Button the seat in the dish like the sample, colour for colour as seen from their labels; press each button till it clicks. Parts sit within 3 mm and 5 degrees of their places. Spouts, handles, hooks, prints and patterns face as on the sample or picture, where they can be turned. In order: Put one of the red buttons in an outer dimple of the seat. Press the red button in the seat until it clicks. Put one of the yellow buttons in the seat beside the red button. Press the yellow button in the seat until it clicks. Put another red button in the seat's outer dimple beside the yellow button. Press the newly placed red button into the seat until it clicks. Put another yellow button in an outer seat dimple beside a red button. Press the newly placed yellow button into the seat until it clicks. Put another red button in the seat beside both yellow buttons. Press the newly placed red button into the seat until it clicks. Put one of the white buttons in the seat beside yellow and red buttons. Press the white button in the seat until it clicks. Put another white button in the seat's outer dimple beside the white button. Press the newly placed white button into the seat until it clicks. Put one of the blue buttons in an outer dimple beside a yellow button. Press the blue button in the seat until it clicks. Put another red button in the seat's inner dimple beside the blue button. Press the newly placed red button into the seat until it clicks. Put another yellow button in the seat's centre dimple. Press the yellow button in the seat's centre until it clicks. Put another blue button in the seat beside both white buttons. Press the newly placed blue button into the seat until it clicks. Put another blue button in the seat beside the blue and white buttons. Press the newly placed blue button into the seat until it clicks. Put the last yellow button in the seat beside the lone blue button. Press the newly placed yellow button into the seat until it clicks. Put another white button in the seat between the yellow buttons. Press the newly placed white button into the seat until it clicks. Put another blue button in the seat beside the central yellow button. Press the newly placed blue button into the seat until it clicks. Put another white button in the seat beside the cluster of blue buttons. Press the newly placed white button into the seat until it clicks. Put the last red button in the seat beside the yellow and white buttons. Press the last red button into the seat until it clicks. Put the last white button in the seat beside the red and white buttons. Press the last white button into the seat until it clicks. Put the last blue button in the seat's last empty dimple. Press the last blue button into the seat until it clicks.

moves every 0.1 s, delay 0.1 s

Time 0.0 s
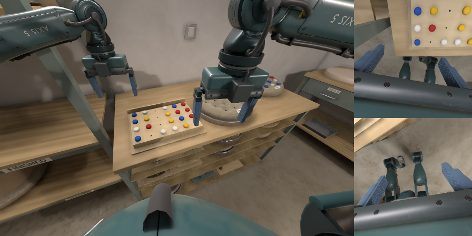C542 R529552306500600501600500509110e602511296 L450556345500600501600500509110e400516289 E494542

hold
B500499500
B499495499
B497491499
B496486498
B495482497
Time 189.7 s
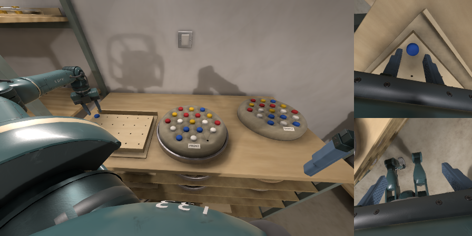C541 R573552265501600501580500439110e620512209 L388603384500600500587500549042e393538310 E536540

hold
hold
L499506500500500500497
L499512500
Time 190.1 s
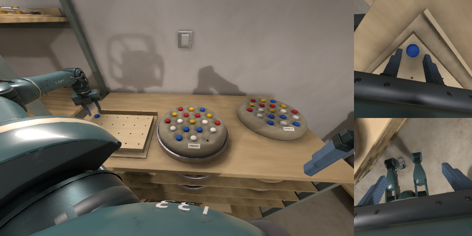C541 R573552265501600501580500439110e620512209 L388604384500600500587500549042e393538310 E536540

L499512500
L500507500500500500461
hold
hold
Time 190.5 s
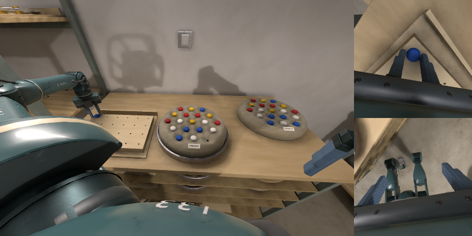C541 R573552265501600501580500439110e620512209 L388608384500600500587500549027e393538311 E536540

hold
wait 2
L500498500
L500493500
L500486500
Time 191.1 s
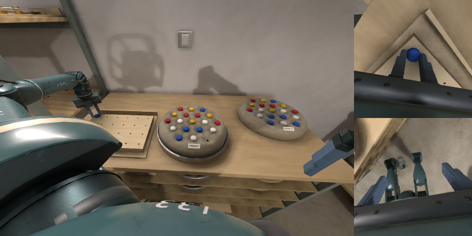C541 R573552265501600501580500439110e620512209 L388606384500600500587500549026e393538310 E536540

L500478500
L501471500
L507462498e496501494
L515458495
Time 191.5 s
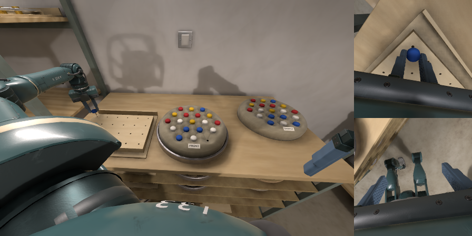C541 R573552265501600501580500439110e620512209 L389594384500600500587500549026e392538309 E536540

L528465491
L540477486
L548490484
L551497483
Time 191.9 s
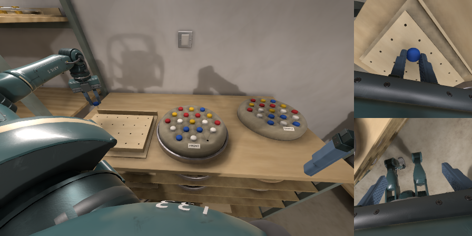C541 R573552265501600501580500439110e620512209 L404583379499600500587500549026e390537305 E536540

L552501483
L552501483
L552501483
L551501483
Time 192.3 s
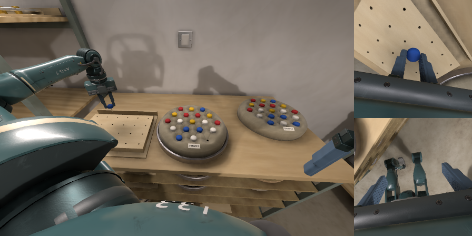C541 R573552265501600501580500439110e620512209 L426583371500600500587500549026e390536305 E536540

L551501483
L551500483
L551500483
L551500483
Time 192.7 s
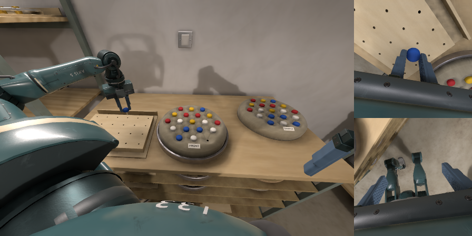C541 R573552265501600501580500439110e620512209 L447583363500600500587500549026e394537311 E536540

L551501483
L551501483
L551500483
L552500483e528506530
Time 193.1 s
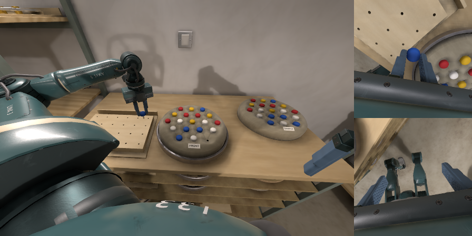C541 R573552265501600501580500439110e620512209 L469583355500600500587500549026e402541322 E536540

L552500483e532504530
L551500483e534504528
L550500483e539505527
L551500483e544503526
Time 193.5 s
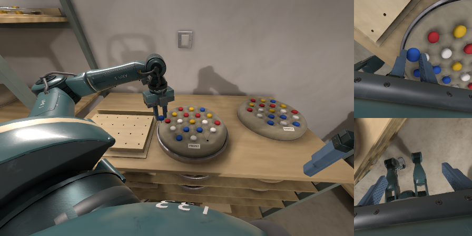C541 R573552265501600501580500439110e620512209 L491583347500600500587500549026e418543334 E536540

L551500483500500500500
L551500483
L551500483
L551500483
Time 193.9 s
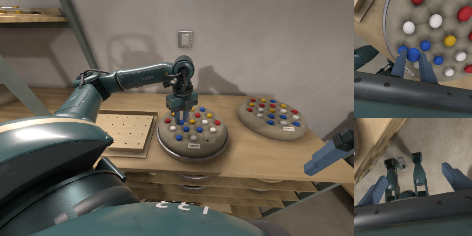C541 R573552265501600501580500439110e620511209 L512583340500600500587500549026e439544343 E536540

L550500483
L549501483
L540504486
L528507490
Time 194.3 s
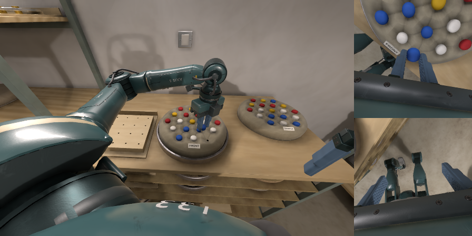C541 R573552265501600501580500439110e620511209 L532584332500600500587501549026e459545345 E536540

L514506495
hold
hold
hold
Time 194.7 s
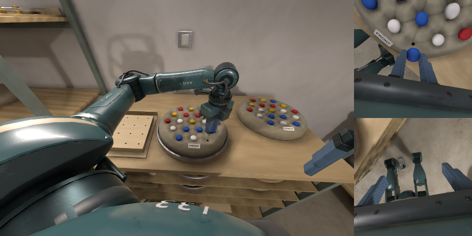C541 R573552265501600501580500439110e620511209 L536585331500600500587500549026e463545345 E536540

L500507500
L500514500
L500517500
L500516500
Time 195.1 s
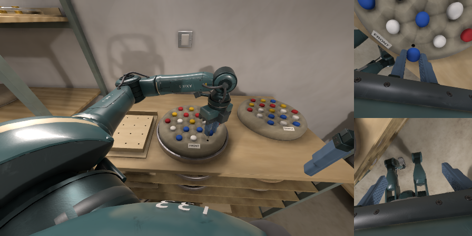C541 R573552265501600501580500439110e620512209 L536590331500600500587500549026e463547345 E536540

L500515500
L500513500
L499512500
L500510500
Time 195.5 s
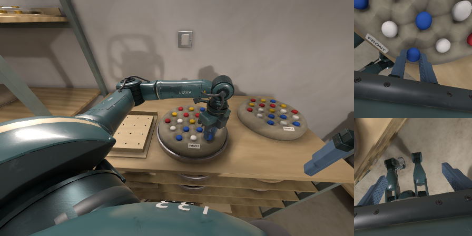C541 R573552265501600501580500439110e620512209 L536596331500600500587500549026e462550344 E536540

L500506500
hold
hold
hold
L500500500500500500510
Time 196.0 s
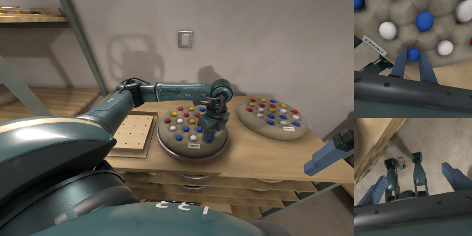C541 R573552265501600501580500439110e620512209 L536597331500600500587500549026e462551344 E536540

L500500500500500500505
hold
hold
L500498500
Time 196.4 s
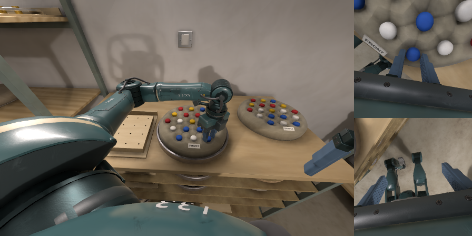C541 R573552265501600501580500439110e620512209 L536597331500600500587500549031e462551344 E536540

L500494500
L500493500
hold
hold
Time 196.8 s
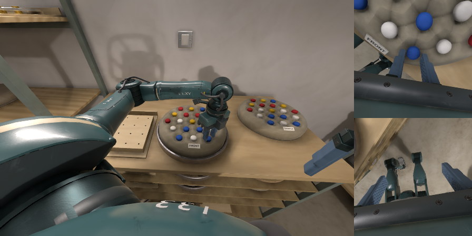C541 R573552265501600501580500439110e620512209 L536595331500600500587500549031e462550344 E536540

L501499500500500500483
hold
hold
hold
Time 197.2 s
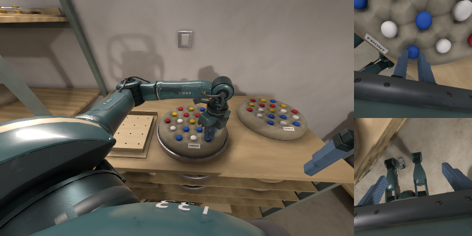C541 R573552265501600501580500439110e620512209 L536595331500600500587500549014e462550344 E536540

L499501500
L499506500
L500511500
L500514500
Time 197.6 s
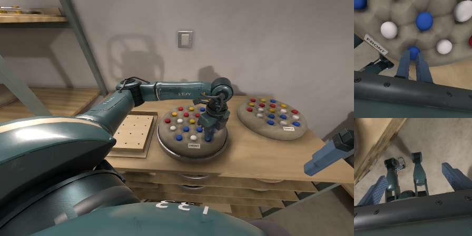C541 R573552265501600501580500439110e620512209 L536596331501600500587500549014e462550345 E536540

L500519500
hold
L500519500
hold
hold
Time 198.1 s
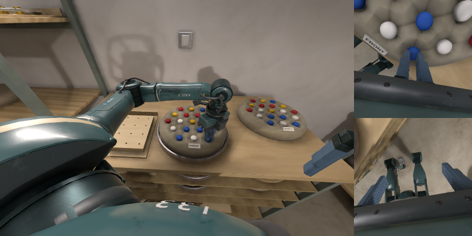C541 R574552266501600501580500439110e621512210 L536597332501600501587499549013e462551345 E536540

L500506500
L499493500499500501540
L496475501499500501540
L489460501500500500540
L473465503500500500540
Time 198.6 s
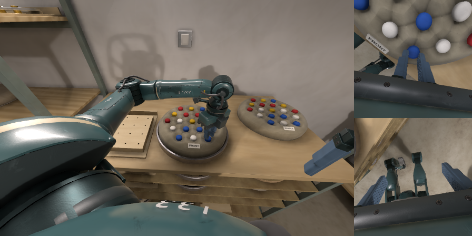C541 R573552265501600501580500439110e620511209 L534589331500600500587500549028e461547345 E536540

L457476506500500500540
L448485507500500500540
L446489506500500500540
L446491506500500500540e443491486
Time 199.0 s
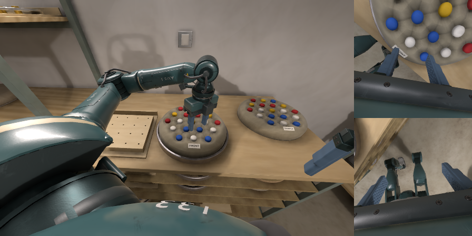C541 R573552265501600501580500439110e620511209 L516580334500600500587500549064e441543343 E536540

L446492506500500500540e445491482
L445491507500500501533
L445491507499500501500
L446490507
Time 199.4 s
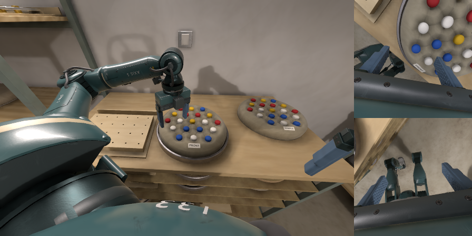C541 R573551265500600501580500439110e620511209 L493575337500600500587500549100e418540334 E536540

L446492506
L446491506
L448491506
L455493505
